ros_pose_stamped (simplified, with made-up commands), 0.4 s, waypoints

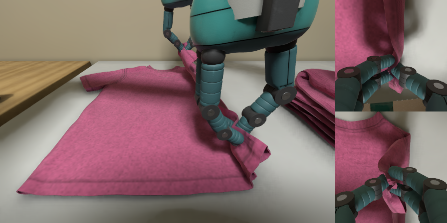R 595 -45 92, 10 -15 -98, 8 -98 15, 0, tips 0 -9 145, 12 5 146, -12 2 147. L 316 -81 50, -6 -16 -99, 1 -99 16, 0, tips 0 8 145, 12 -3 147, -12 -3 147. Base. Head 0 34. Camera 188 0 159, 83 0 -56, 0 -100 0
right_pose: {position: {x: 0.5953, y: -0.0449, z: 0.0919}, orientation: {x: 0.995, y: 0.043, z: 0.046, w: 0.076}}
right_gripper: {position: 0.0000}
right_thumb: {thumb_x: 0.0000, thumb_y: -0.0090, thumb_z: 0.1449}
right_index: {index_x: 0.0115, index_y: 0.0045, index_z: 0.1462}
right_middle: {middle_x: -0.0115, middle_y: 0.0024, middle_z: 0.1466}
left_pose: {position: {x: 0.3161, y: -0.0809, z: 0.0502}, orientation: {x: 0.996, y: 0.002, z: -0.030, w: 0.081}}
left_gripper: {position: 0.0000}
left_thumb: {thumb_x: 0.0000, thumb_y: 0.0078, thumb_z: 0.1454}
left_index: {index_x: 0.0115, index_y: -0.0032, index_z: 0.1465}
left_middle: {middle_x: -0.0115, middle_y: -0.0034, middle_z: 0.1471}
base: {forward: 0.0000, left: 0.0000, turn_left: 0.000}
head: {pan: 0.001, tilt: 0.600}

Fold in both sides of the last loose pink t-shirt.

right_pose: {position: {x: 0.5936, y: -0.0075, z: 0.0712}, orientation: {x: 0.989, y: 0.101, z: 0.056, w: 0.094}}
right_thumb: {thumb_x: 0.0000, thumb_y: 0.0195, thumb_z: 0.1271}
right_index: {index_x: 0.0115, index_y: -0.0183, index_z: 0.1334}
right_middle: {middle_x: -0.0115, middle_y: -0.0212, middle_z: 0.1324}
left_pose: {position: {x: 0.3162, y: -0.0694, z: 0.0441}, orientation: {x: 0.993, y: 0.002, z: -0.034, w: 0.110}}
left_thumb: {thumb_x: 0.0000, thumb_y: -0.0218, thumb_z: 0.1260}
left_index: {index_x: 0.0115, index_y: 0.0194, index_z: 0.1333}
left_middle: {middle_x: -0.0115, middle_y: 0.0220, middle_z: 0.1323}
